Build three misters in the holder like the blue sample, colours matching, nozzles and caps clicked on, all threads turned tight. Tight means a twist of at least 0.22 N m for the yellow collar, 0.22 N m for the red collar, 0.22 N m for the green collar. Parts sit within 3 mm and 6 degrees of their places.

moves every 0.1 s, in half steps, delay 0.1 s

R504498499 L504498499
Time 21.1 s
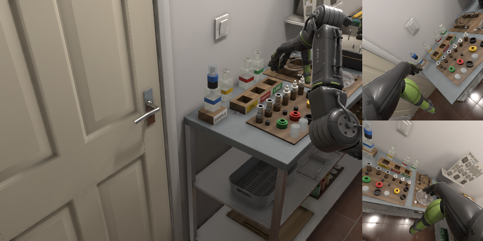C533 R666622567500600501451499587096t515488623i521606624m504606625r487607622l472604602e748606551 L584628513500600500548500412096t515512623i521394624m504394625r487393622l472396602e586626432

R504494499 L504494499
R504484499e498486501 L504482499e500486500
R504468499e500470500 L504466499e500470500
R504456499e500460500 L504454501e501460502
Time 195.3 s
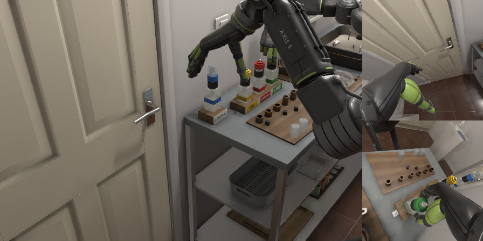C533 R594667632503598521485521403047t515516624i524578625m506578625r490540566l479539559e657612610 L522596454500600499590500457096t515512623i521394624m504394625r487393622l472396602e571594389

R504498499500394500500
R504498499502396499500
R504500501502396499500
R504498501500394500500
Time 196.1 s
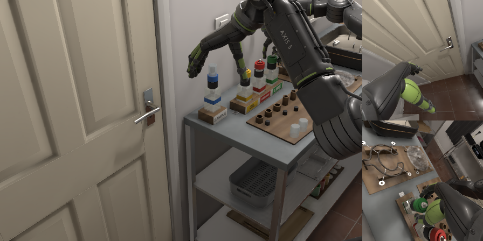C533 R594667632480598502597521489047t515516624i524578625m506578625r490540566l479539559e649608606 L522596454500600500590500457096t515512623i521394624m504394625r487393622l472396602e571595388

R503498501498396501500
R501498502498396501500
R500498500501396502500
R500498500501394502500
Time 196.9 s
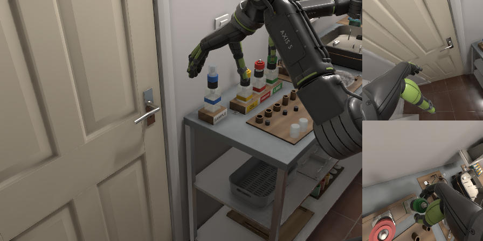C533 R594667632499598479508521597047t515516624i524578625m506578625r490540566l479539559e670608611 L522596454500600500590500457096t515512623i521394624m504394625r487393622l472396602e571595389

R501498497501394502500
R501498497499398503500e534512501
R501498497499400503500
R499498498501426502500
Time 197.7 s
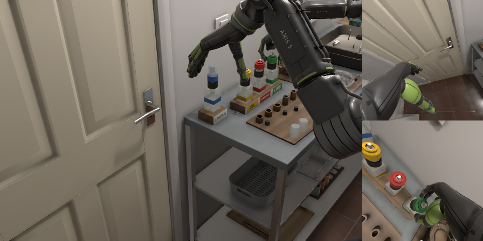C533 R594667632518598490415520548047t515516624i524578625m506578625r490540566l479539559e683613612 L522596454500600499590500457096t515512623i521394624m504394625r487393622l472396602e571595389

Rt500503500
Rt501509499i500496500m500496499r500500498l500501498
Rt500505500i500498500m500498500r499500500l500501500
Rt501515497i499492499m500492498r500500498l500501499
Rt502525493i499486498m499487497r500500497l500500497
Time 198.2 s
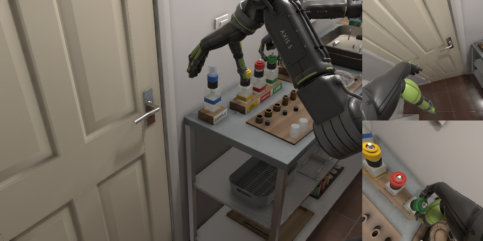C533 R594667632518598490415520548040t516521624i524576625m506576625r490540565l479539558e682613612 L522596454500600499590500457096t515512623i521394624m504394625r487393622l472396602e571595389

Rt503532489i498483496m499484495l501500497
R502498499500510500500r500500497
R504498499499548498500t504532489i498481495m500484495r500500497l501501498
R504498499499584498500l500501498
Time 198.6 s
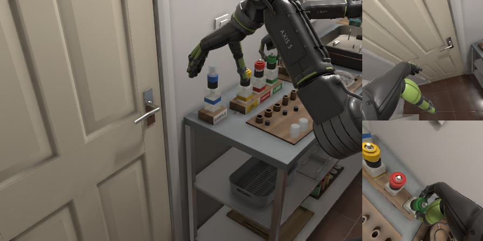C533 R594667632517598490416520551035t515524623i524574625m505573624r490540562l479540556e682613612 L522596454500600499590500457096t515512623i521394624m504394625r487393622l472396602e571595389

R504498499499602498500m500484495r500500497l500500498
R503498497499606498500i497482496r500501497l500500498e451476498
R503498497499608498500
R504498499499608498500
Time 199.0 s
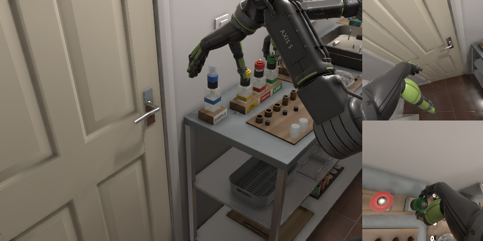C533 R594667632506598480469521593034t515524624i524573625m506572624r490540558l479540553e677610612 L522596454500600499590500457096t515512623i521394624m504394625r487393622l472396602e571594389

R504498499499608498500t504533488r499501499l500501499
R503498497499608498500e428484488
R503498495499608498500
R503498497499608498500r500501499l500501499
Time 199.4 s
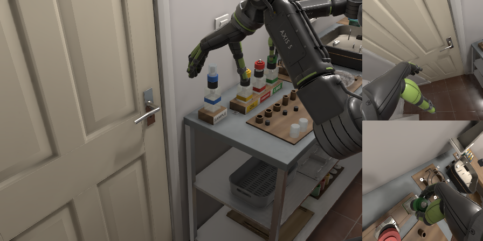C533 R594668632489598482547521586034t515524624i524574625m506572624r490542557l478541552e664606610 L522596454500600499590500457096t515512623i521394624m504394625r487393622l472396602e571594389

R503498497497608499500
R503496495498608501500
R501496496500608500500
R501498497500602500500
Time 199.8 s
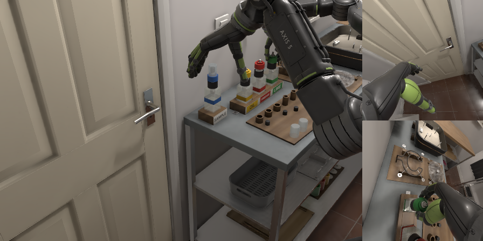C533 R594668632480598495595521524034t514524624i524574625m506573624r490542556l478542551e652608608 L522596454500600499590500457096t515512623i521394624m504394625r487393622l472396602e571594389

R501496497500574500500
R501496497501542502500t512533489m500483495r500501500
R501496497501518502500
Rt515533488m499482494
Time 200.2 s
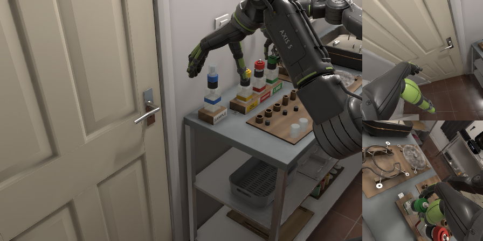C533 R594668633481598507593520470034t507524623i524572625m507574625r490543556l478542551e647610606 L522596454500600499590500457096t515512623i521394624m504394625r487393622l472396602e571594388

Rt516533488
hold
Rt518534487
hold
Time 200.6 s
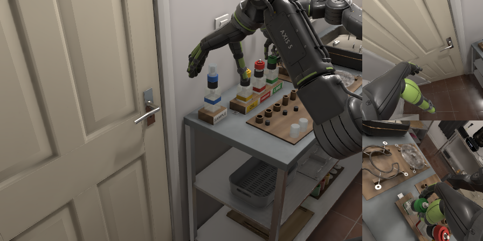C533 R594668632482598507593519468034t508524623i525572625m507574625r490543556l478542551e647610606 L522596454500600500590500457096t515512623i521394624m504394625r487393622l472396602e571594388

Rt514526492i497487497m498486496
Rt504509498i499495499m499495499
R501498497499504503500t499499500i500501500m500501500
Rt499497500i500503500m501503500
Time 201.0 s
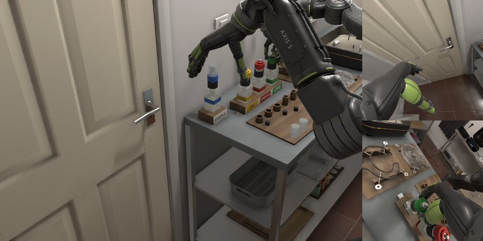C533 R594668632482598507593520469035t509523624i525572625m507574625r490543556l478542551e647610606 L522596454500600499590500457096t515512623i521394624m504394625r487393622l472396602e571594388

Rt500496500i500505500m501505500
Rt503491500i499507500m500508500r500498503l501498502
Rt505493500m499504500r500497504l500499503
Rt505496500i499501500m499499500r500498507l500499504
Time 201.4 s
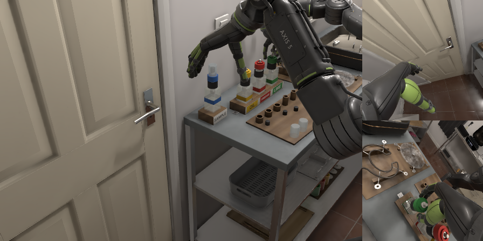C533 R594668632481598507592520467045t509518624i525577625m508579625r490543557l478542551e647610606 L522596454500600500590500457096t515512623i521394624m504394625r487393622l472396602e571594388

R502494499500494500500t504496500i500503500m499501500l500499503
R503472501501464502500i500502500r500499503l501498504e504480499
R503448501501434502500t501497501r500500502l501498503e514464497
R502438499500420500500r500500502l501499503
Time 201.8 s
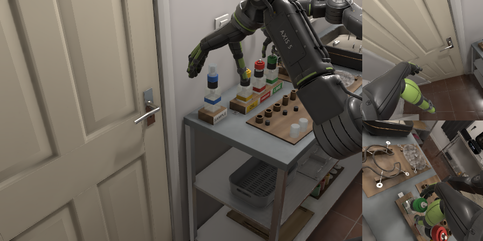C533 R594665632480598504595521478055t514512624i524582625m507582625r490540563l478540556e648609606 L522596454500600499590500457096t515512623i521394624m504394625r487393622l472396602e571594388

R502442499500418500500r500500502
R496464495500418500500
R490488489500418500500r500500501l500500501
R480498477500418500500
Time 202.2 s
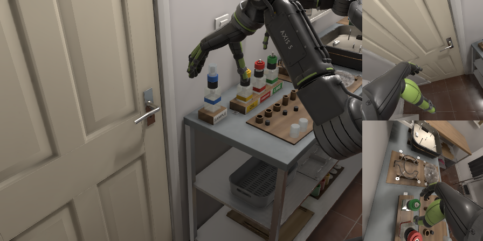C533 R594654632481598492590521538057t514511625i524582625m506583625r490540565l479539559e653602607 L522596453500600500590500457096t515512623i521394624m504394625r487393622l472396602e571595389

R473498469500418500500
R466498461499418503500e511490501
R462498456499418503500
R462498456500418500500
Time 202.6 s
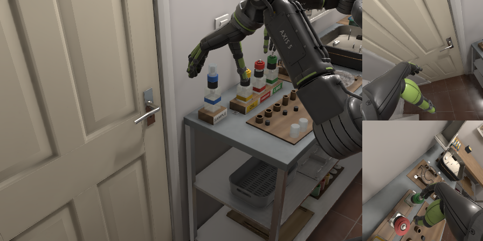C533 R588654625489598482551521584057t514511625i524582625m506583625r490540566l479539559e657601607 L522596454500600499590500457096t515512623i521394624m504394625r487393622l472396602e571594389

R465498459500418500500
R469498464499418503500
R475498470499418503500
R485498482499418503500
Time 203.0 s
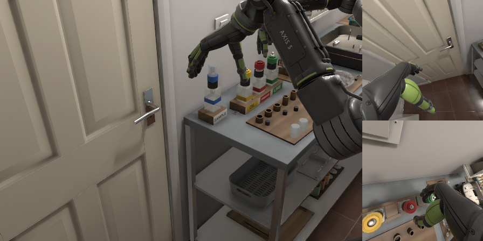C533 R580654616502598479492521597057t514511625i524582625m506583625r490540566l479539560e659601608 L522596453500600500590500457096t515512623i521394624m504394625r487393622l472396602e571594388

R495498491498416501500e528510507
R499498496498416501500
R501498497501418502500
R501498497501418502500
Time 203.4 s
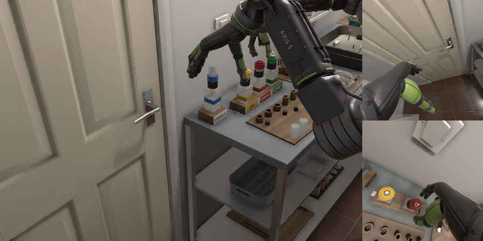C533 R578654614515598484435522573057t514511625i524582625m506583625r490540566l479539560e665604610 L522596454500600500590500457096t515512623i521394624m504394625r487393622l472396602e571595389

R501498497499424503500
R502498499499452503500
R502498499
hold
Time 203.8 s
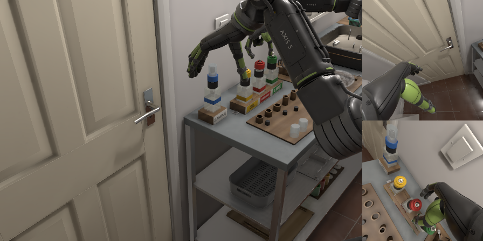C533 R578654614520598493407521532057t514511625i524582625m506583625r490540566l479539560e668607611 L522596454500600500590500457096t515512623i521394624m504394625r487393622l472396602e571595389

hold
R502522499t501503500i500498500m500499500
R501544502t501510499i499495500m500496500r500500498l500501499
R501548504t501504500i500498500m500498500r499500500l500501500
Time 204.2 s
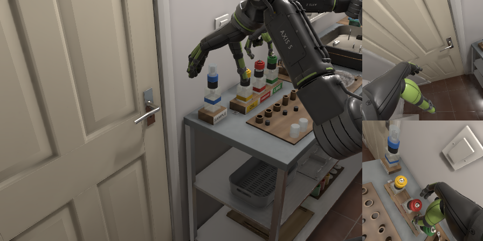C533 R578656614519598493407521531056t515511625i524582625m506583625r490540566l479539560e668608611 L522596454500600500590500457096t515512623i521394624m504394625r487393622l472396602e571595389

R503540501t501511499i499494500m500494500r500500498l500501498e496506501
R502524499t500496500i500502500m500500501r500500501l500500501
Rm500501500
hold
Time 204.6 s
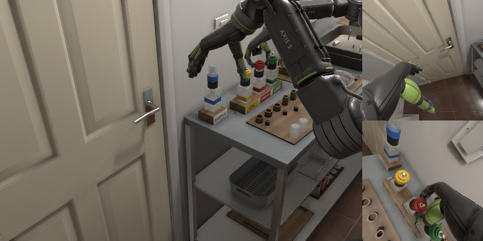C533 R577665614520598493407521531043t516520624i523577625m506578625r490540565l478540558e668610611 L522596454500600499590500457096t515512623i521394624m504394625r487393622l472396602e571594389

Rt499500500i500498500m500498500
Rt500502500
R502498499
Rt500501500
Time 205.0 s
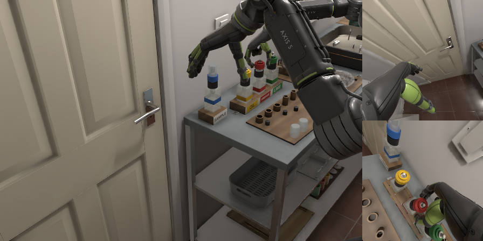C533 R577665614520598493407521531048t515515624i523578625m506578625r490540566l478539560e668610611 L522596454500600500590500457096t515512623i521394624m504394625r487393622l472396602e571594388

Rt500505500i500495500m500495500
Rm500495500
Ri500495500m500495500
Rt500504500i500499500m500495500
Rt500499500m500495500
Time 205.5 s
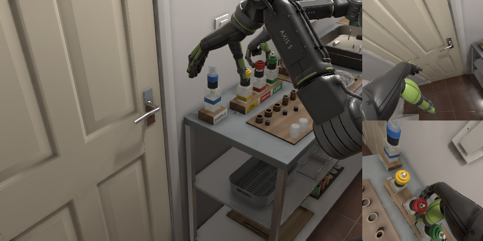C533 R577665614520598493407521531039t515519624i523574626m506572626r490540566l478539560e668610611 L522596454500600500590500457096t515512623i521394624m504394625r487393622l472396602e571594389

Rt500503499i500497499m500498499
Rt501512498i500493499m500495498r500500498l501500498
Rt501517497i499492499m500494498r500500497
R502498499500506500500i499493499m500494498l501500497
R504498499499542498500t501516497i499491499m500492498r500500497l501500497
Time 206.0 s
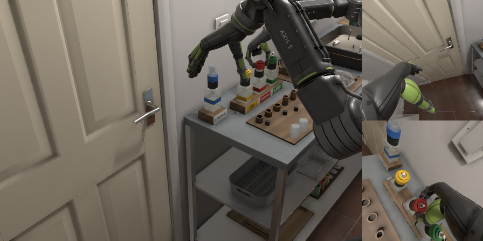C533 R577665614519598493407521531036t515521624i524573625m507571625r490540564l479539558e668610611 L522596454500600500590500457096t515512623i521394624m504394625r487393622l472396602e571594389

R504500499501580497500i499490498r500500497
R504500499502600499500t502517496m499491497r500500497l500500498
R504500499502604499500t503520496i499490498m499490497r500500497l500500498
R504500499499606498500t504522495i499489498l500500498e449478486
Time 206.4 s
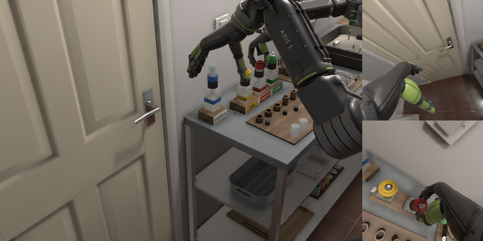C533 R578665614512598483441521578036t514521624i524572625m506571625r490540561l479539555e665608611 L522596454500600500590500457096t515512623i521394624m504394625r487393622l472396602e571594389

R504500499499606498500m500490497r500501497l500501498
R504498499501606497500l500501498
R504500499499606498500
R504500499499606498500
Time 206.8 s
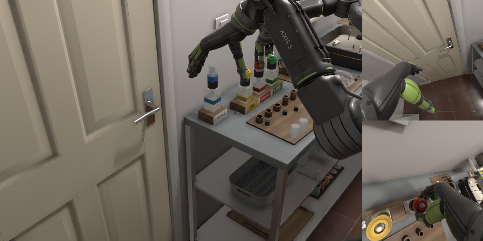C533 R577665614496598480515521597035t514521624i524572626m507571625r490541558l479540552e654604608 L522596454500600500590500457096t515512623i521394624m504394625r487393622l472396602e571594388

R503498497499606498500i498488497r500501499l500501499e437500475
R503500497499606498500
R503500497499606498500
R503498495500606500500r499501499l500501499
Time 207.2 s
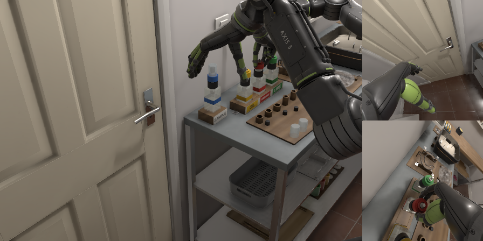C533 R577666614483598489580520556035t514521624i524572625m507570625r490541557l478541551e642605603 L522596453500600500590500457096t515512623i521394624m504394625r487393622l472396602e571594388

R501498496500606500500
R501498497498606501500
R502498499500606500500
R502500499500604500500
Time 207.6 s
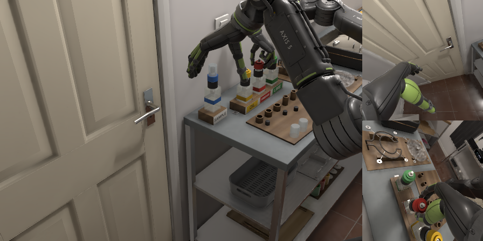C533 R577666614480598504596520480035t514521624i524572625m507570625r490542556l478542551e635609600 L522596453500600500590500457096t515512623i521394624m504394625r487393622l472396602e571594388

R501500497501604502500e501508504
R502498499501606502500
R503498501500606500500
R503500501500606500500t505522494r500501500
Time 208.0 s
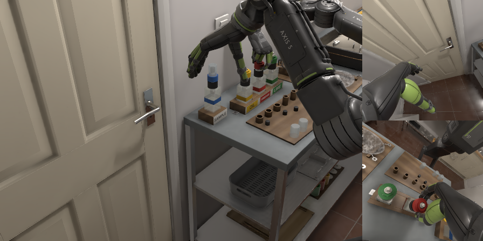C533 R577666614489598517553520417035t515521624i524572625m507570625r490542556l478542551e635611600 L522596453500600500590500457096t515512623i521394624m504394625r487393622l472396602e572594388

R501500502503606501500
R501498502503606501500
R501498502501604502500
R503500501501604502500e567486522
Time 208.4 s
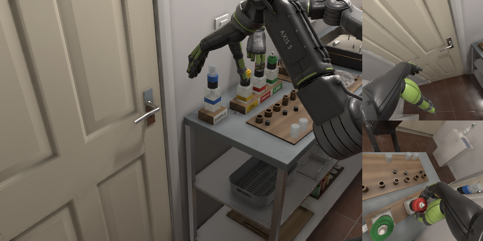C533 R577666614506598520477521405035t516521624i524572625m507570625r490543556l478542551e646611606 L522596453500600500590500457096t515512623i521394624m504394625r487393622l472396602e572594388

R503500501502606499500t502521495
R503500501502606499500
R503500501503600501500t501517496i499490498m499492497
R503498501501564502500t501507499i500496499m500497499
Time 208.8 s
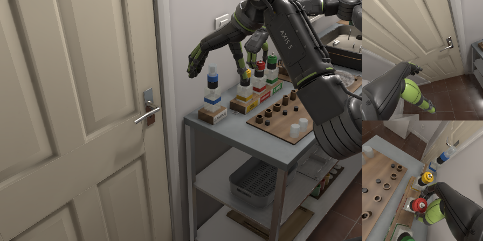C533 R577666614519598510416521450035t516521624i524572625m507570625r490543556l478542551e659608610 L522596453500600500590500457096t515512623i521394624m504394625r487393622l472396602e571594388

R502498499501524502500t501499500i500501500m500501500
Rt501497500i500503500m500503500
Rt501495500i500505500m500505500
R504498499t500495500i500506500m500507500r500499502l500499501
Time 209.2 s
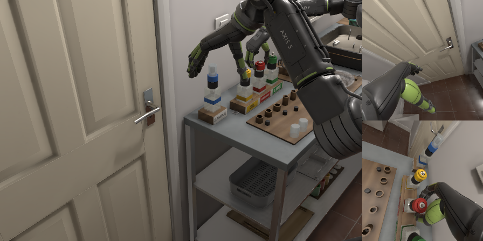C533 R577666614519598506408520467040t516519624i524575625m506573625r490543556l478542551e664607610 L522596454500600500590500457096t515512623i521394624m504394625r487393622l472396602e571594389

Rt499497500i500503500m500504500r500498506l501498505
Rr500499504l500498504
Ri500499500r500499503l501498506
Rt499501500r500498504
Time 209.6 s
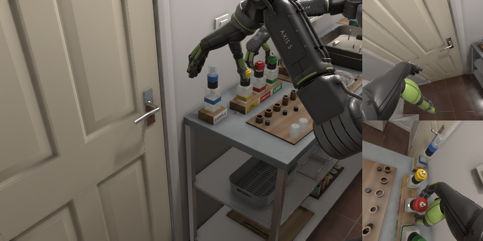C533 R578666614519598507408520467048t516515624i524579625m506578625r490541561l478540555e664607610 L522596454500600500590500457096t515512623i521394624m504394625r487393622l472396602e571594388

Rl501499504
hold
Rr500500502
R502498499500496500500
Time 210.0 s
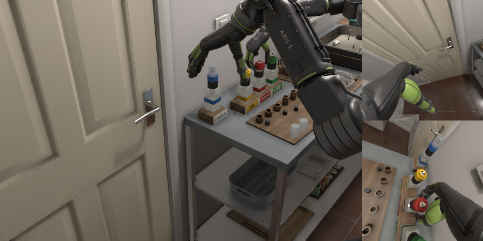C533 R577666614519598507408520467047t515516624i524578626m506578625r490539564l479539559e664607610 L522596454500600500590500457096t515512623i521394624m504394625r487393622l472396602e571594388

R504498499502460499500r500501501
R503498497502418499500r500501501
R501498497500398500500
R501498497498394501500
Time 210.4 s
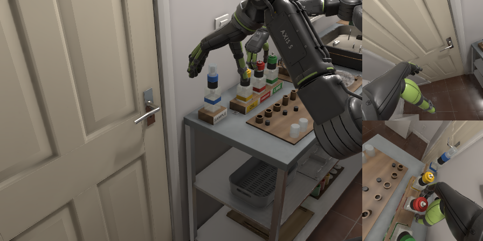C533 R578666614516598515429521433047t515516624i524578626m506578625r490540566l479539559e660609610 L522596454500600500590500457096t515512623i521394624m504394625r487393622l472396602e571594388

R503498497498394501500
R506498498501394502500
R506498498501394502500e435502471
R506498500500394500500
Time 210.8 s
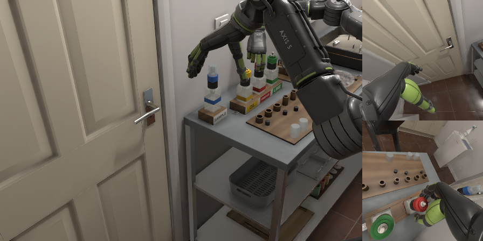C533 R577666614500598521499521402047t515516624i524578626m506578625r490540566l479539559e646612606 L522596454500600499590500457096t515512623i521394624m504394625r487393622l472396602e571594388

R504498501502396499500
R504498501502396499500
R504498501500394500500
R504498501500394500500
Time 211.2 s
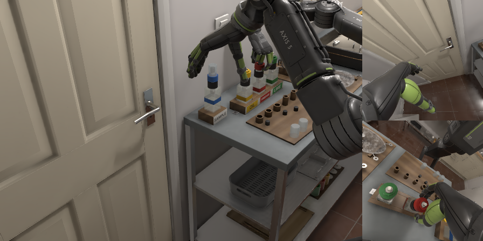C533 R577666614485598514569521431047t515516624i524578626m506578625r490540566l479539559e635611601 L522596453500600500590500457096t515512623i521394624m504394625r487393622l472396602e571594388

R504498501500394500500e497482492
R503498503501394502500
R503498503501396502500
R503498501500396500500
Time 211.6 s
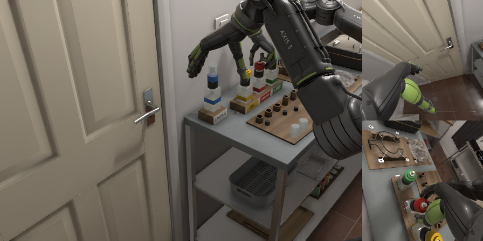C533 R577666614479598500598521502047t515516624i524578626m506578625r490540566l479539559e635608600 L522596453500600500590500457096t515512623i521394624m504394625r487393622l472396602e572594388

R501498502500396500500
R501498502500396500500
R503498501498394501500e544486517
R503498501498394501500
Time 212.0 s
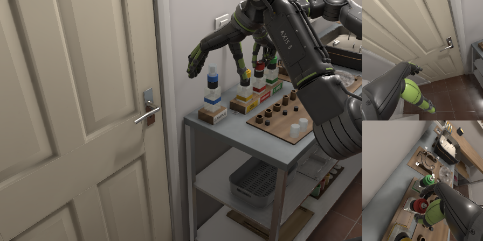C533 R577666614486598485566521572047t515516624i524578626m506578625r490540566l479539559e642606603 L522596453500600500590500457096t515512623i521394624m504394625r487393622l472396602e571594388

R500498500500396500500
R500498500500396500500
R500500500499394503500
R499500498499394503500
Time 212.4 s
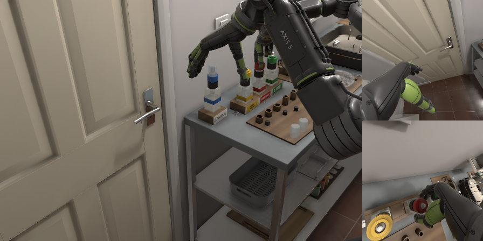C533 R577666614502598479495521598047t515516624i524578626m506578625r490540566l479539559e653605607 L522596453500600500590500457096t515512623i521394624m504394625r487393622l472396602e571594388

R501498497499396503500e549510513
R501498497500396500500
R501498497501396502500
R501498497499402503500
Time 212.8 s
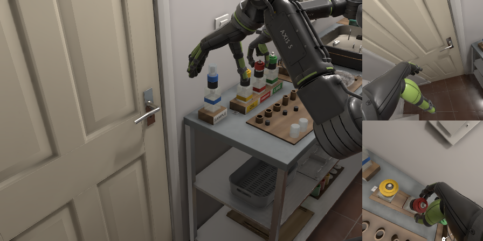C533 R577666614516598487426521564047t515516624i524578626m506578625r490540566l479539559e664608611 L522596454500600500590500457096t515512623i521394624m504394625r487393622l472396602e571594388

R502498499499436503500
R503498501498474501500
R502498499
R501496497500500500500t500504500i500496500m500496500
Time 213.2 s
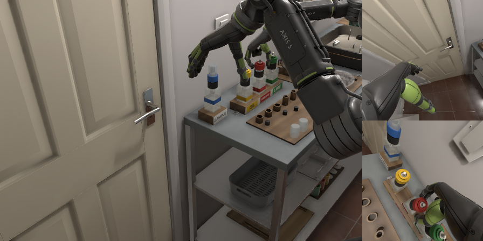C533 R578666614520598493407521530047t515516624i524578626m506578625r490540566l479539559e668611612 L522596454500600500590500457096t515512623i521394624m504394625r487393622l472396602e571594388

Rt500505500i500495500m500495500
Rt500505500i500495500m500495500
Rt500504500i500494500m500495500
Rt500499500i500499500m500495500
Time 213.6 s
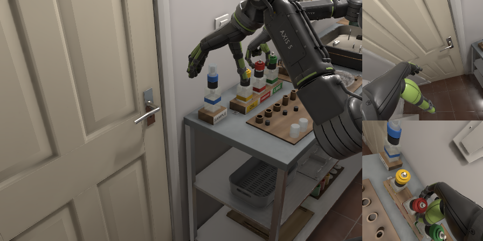C533 R577666614520598493407521531039t515520625i524574626m506573626r490540566l479539559e668611612 L522596454500600500590500457096t515512623i521394624m504394625r487393622l472396602e571594388

Rt500506499i499497499m500497499
Rt501515497i499494499m500495498r500500497l500501498
Rt502524494i499490498m500492497l501500497
R502498499500504500500r500500497l501500497
R504498499500534500500i499487497m500489496r500500497l501501497
